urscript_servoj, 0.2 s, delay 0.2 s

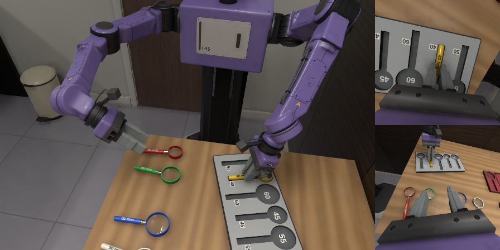R joints 96 30 82 47 123 95 -132, 654 -129 169, -5 81 -59, 92 27 30, 48. L joints 131 16 18 88 0 -47 131, 578 171 30, 9 -28 -96, -94 -34 1, 13. Torso joints 667. Camera 1122 124 733, -70 -18 -69, -25 97 0
servoj([1.6826, 0.5234, 1.4234, 0.8240, 2.1398, 1.6498, -2.3053]) # right
rq_move(126) # right
servoj([2.2861, 0.2834, 0.3186, 1.5436, -0.0042, -0.8187, 2.2794]) # left
rq_move(221) # left
set_torso([0.667])

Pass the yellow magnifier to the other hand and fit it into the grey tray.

servoj([2.2818, 0.2828, 0.3185, 1.5401, -0.0042, -0.8175, 2.2775]) # left
rq_move(255) # left
